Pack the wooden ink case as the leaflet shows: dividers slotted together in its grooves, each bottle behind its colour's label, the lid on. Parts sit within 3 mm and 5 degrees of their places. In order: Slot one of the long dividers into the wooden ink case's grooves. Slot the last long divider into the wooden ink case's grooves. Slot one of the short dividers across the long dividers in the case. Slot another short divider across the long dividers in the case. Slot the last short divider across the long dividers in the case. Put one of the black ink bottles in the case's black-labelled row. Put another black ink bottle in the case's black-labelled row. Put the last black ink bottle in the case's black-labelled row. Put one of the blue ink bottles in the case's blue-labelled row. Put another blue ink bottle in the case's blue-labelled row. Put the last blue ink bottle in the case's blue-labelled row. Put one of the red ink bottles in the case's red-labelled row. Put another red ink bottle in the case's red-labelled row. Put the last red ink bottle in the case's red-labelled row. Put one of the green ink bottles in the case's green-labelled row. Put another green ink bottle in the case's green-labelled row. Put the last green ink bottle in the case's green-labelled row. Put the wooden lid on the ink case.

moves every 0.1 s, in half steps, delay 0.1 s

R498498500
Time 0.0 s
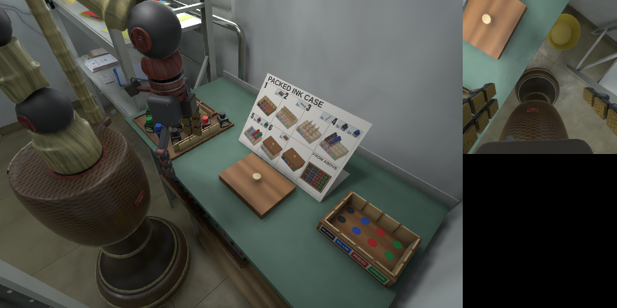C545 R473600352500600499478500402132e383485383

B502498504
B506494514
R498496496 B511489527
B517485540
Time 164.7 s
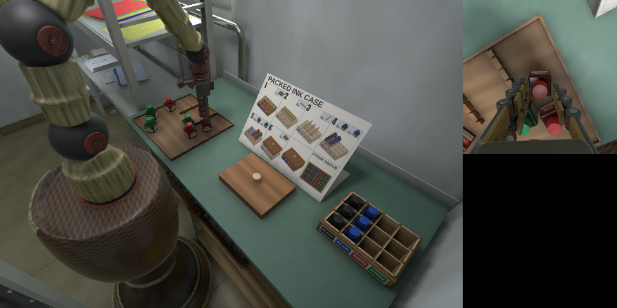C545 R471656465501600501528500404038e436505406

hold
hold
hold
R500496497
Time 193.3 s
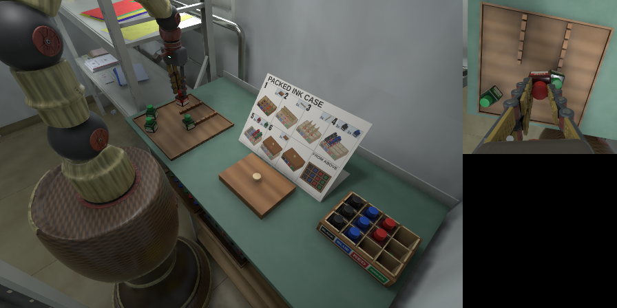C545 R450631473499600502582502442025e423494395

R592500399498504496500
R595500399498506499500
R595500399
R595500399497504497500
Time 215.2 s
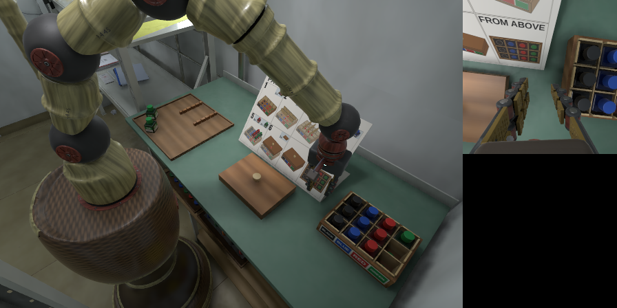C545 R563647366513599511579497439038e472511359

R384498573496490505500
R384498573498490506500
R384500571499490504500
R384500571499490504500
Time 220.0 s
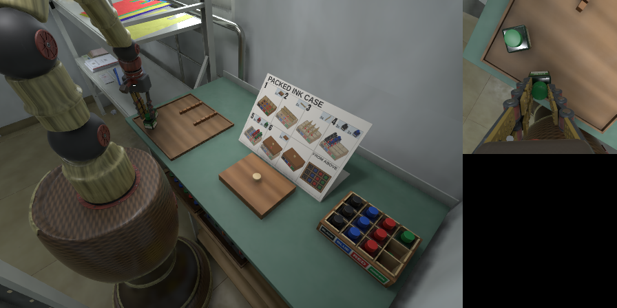C545 R408647464500600501598500479025e408497394

R533400472500502500500
R567424449499506502500
R594460432497508500500
R607486425498510499500
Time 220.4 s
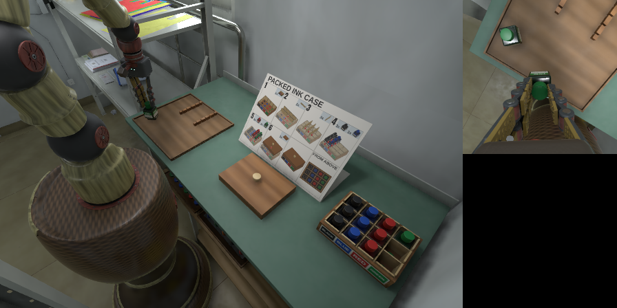C545 R421631455499600502597502476025e411491377

R610502422498510496500
R609502419498510496500
R608502418498510496500
R610502419497510497500
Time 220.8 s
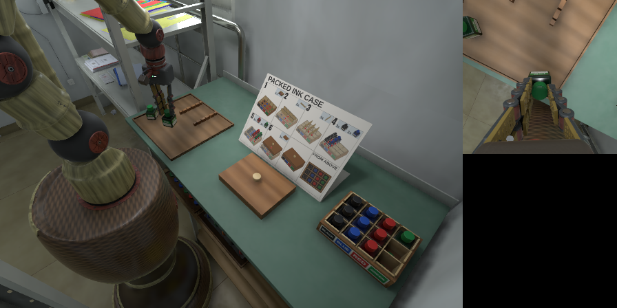C545 R444631439498600502595502469025e412490368

R611502420495510496500
R611502420497510495500
R610502419498510496500
R611500417498510496500
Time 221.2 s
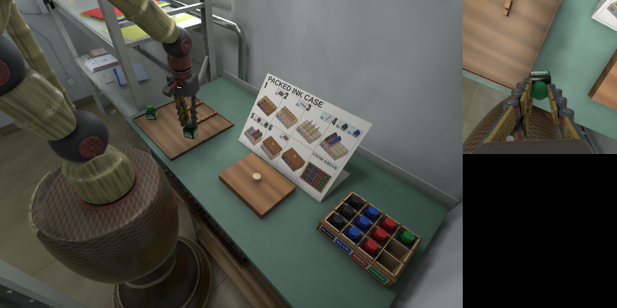C545 R468632422499600502592502462025e415490367

R611500417497510497500
R611500420495510496500
R611502420495510496500
R611502420497510497500
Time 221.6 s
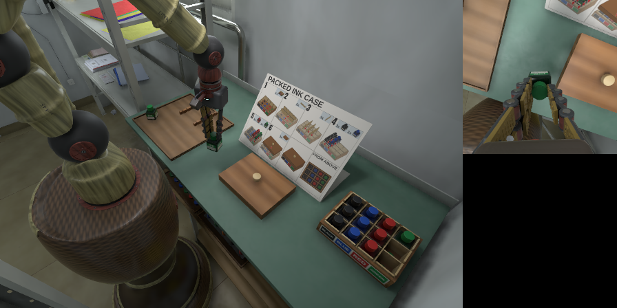C545 R492633406499600501589501455025e425491369

R611502417498510496500
R611500417498510496500
R610500419497510497500
R611502420497510497500
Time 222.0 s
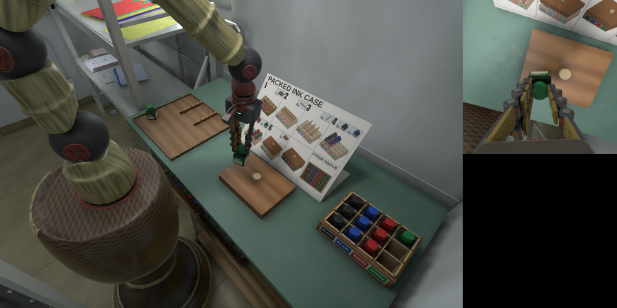C545 R515633389499600501586501449025e440494368

R612502419497510497500
R612502419497510497500
R611502420498510499500
R611502420500510497500
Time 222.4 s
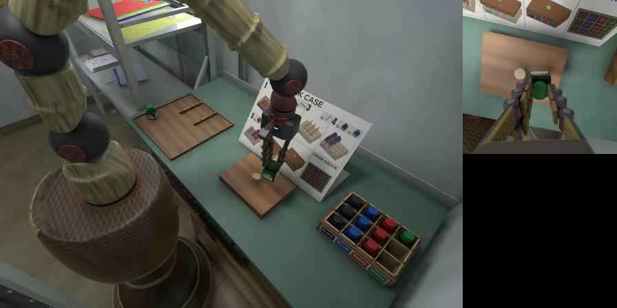C545 R539634373499600501582501443025e457500364

R612500419498510496500
R610500419497512497500
R611500420497510497500
R611502420500510497500
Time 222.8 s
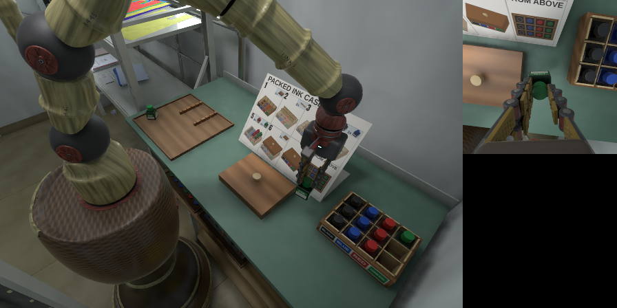C545 R563634356499600500577501436025e474509358

R611502420500510497500
R611502420498510496500
R610502422497510497500
R609502423497510497500
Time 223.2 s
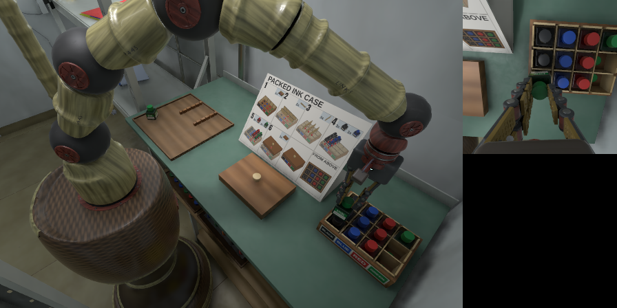C545 R587635339499600500572501431025e491524350

R602502428498510496500
R595502433500508497500
R577500444500508497500
R561500457
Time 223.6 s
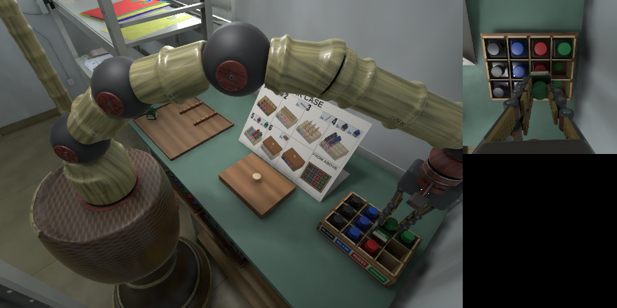C545 R608636325499600500568501426025e506544342

R541498472498504496500
R521498484
R506498492
hold
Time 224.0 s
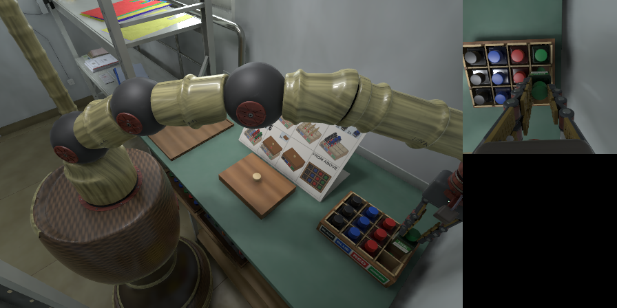C545 R614636320501600500566499425025e510553340

hold
hold
hold
R497506503499502502500
R499516504
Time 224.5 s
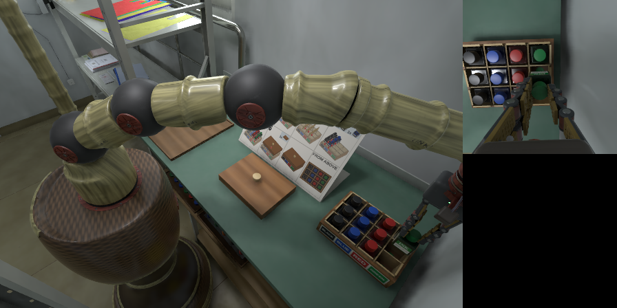C545 R614636320501600500566499425025e510554340

R499526504500502500500
R499526502
R494526501
R494524501
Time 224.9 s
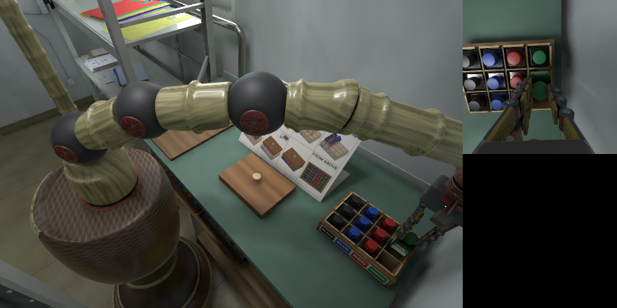C545 R615643321500600499565500424025e512557340

R494530501
R494538501
R496540502
R496534502
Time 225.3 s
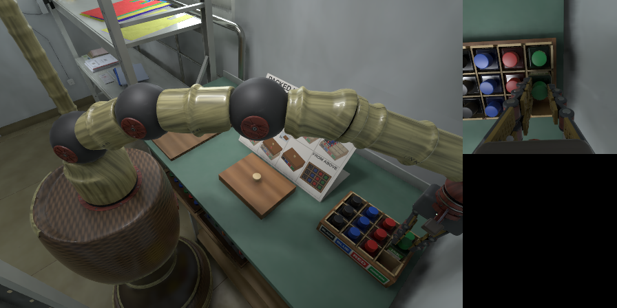C545 R615651321500600500565500424025e513561340

R496522502
R496512502500500500513
R496502502
hold
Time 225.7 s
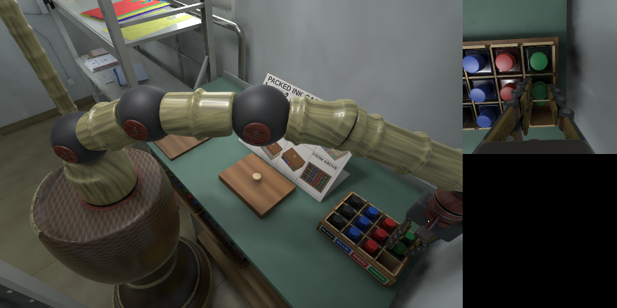C545 R615656321500600500565500424025e513563340

hold
hold
hold
hold
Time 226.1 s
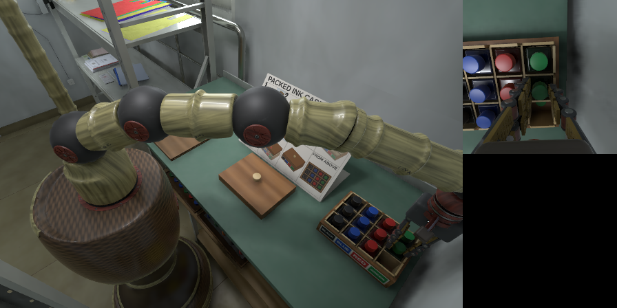C545 R615656321500600500565500424036e513563340

hold
hold
hold
R493468502
R487446507
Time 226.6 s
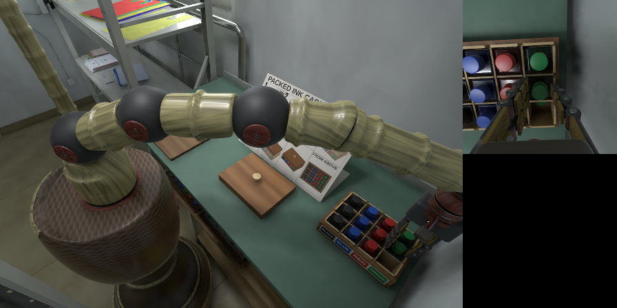C545 R615656321500600500565500424038e513562340

R466446526498498499500
R438472545500494500500
R422484558500492500500
R409490571500490500500
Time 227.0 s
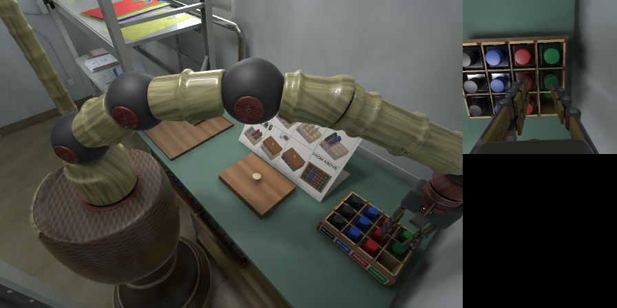C545 R607648327501600499567499426038e504543344

R398496582502488501500
R391498584502488501500
R389496583500488503500
R389496583500488503500
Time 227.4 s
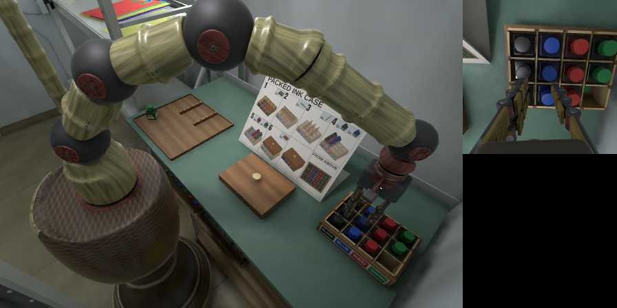C545 R585648344501600499573499432038e490524353

R391496584500488503500
R391498587502488501500
R391498587502488501500
R391498584500490503500
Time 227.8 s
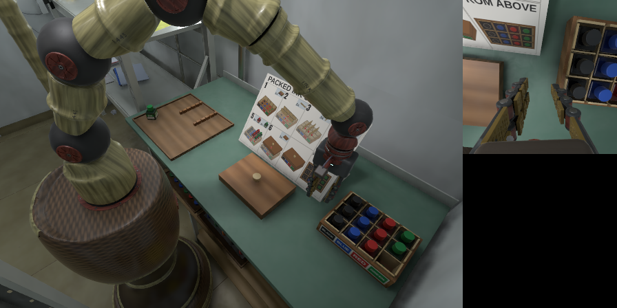C545 R562648362502600499579498439038e475513362

R391496584500490503500
R391498584502488504500
R394498584503488503500
R394498584502488501500
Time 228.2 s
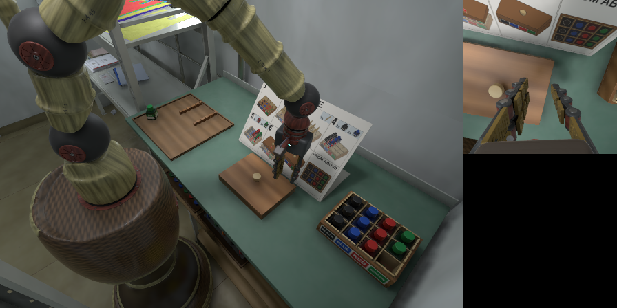C545 R539648380501600499584499446038e461505369

R392496582502488501500
R391498584500488503500
R394498584502488504500
R394498584503488503500
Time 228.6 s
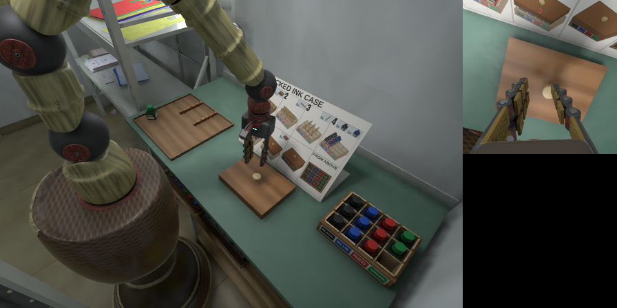C545 R516648398501600499588498453038e448500375

R395498582503488503500
R393496581502488501500
R395496582502488501500
R394498584503488503500
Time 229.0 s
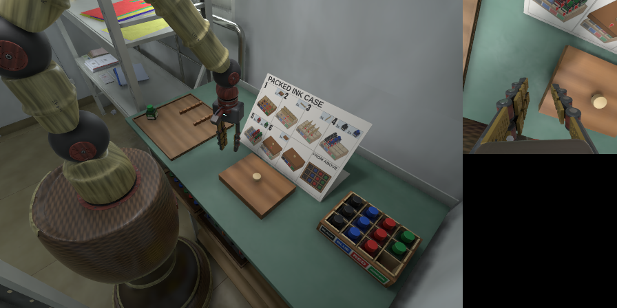C545 R493648416502600499592498461038e435497379

R394498584502488504500
R394498584502488504500
R394498584503488503500
R392498582503488503500
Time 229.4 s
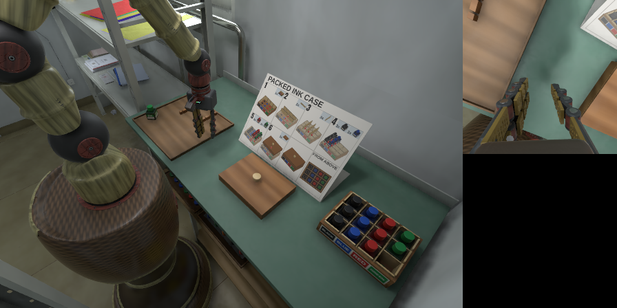C545 R471648434502600499595498469038e427496385

R394496584502488504500
R395496585502488504500
R394498584503488503500
R392498585505490504500
